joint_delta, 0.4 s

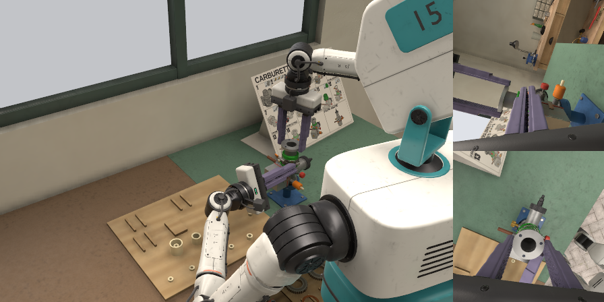R joints 105 6 -99 60 -73 91 -68, 544 -24 197, 0 0 -100, -85 -52 0, 57. L joints 16 25 -23 99 -73 48 -138, 496 0 145, 31 -95 0, -39 -13 -91, 3. Torso joints 389. Base. Camera -437 557 914, 78 -30 -55, -36 -93 1

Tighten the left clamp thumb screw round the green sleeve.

R500502500502500499501490 L500500500500500500500515 B500500500
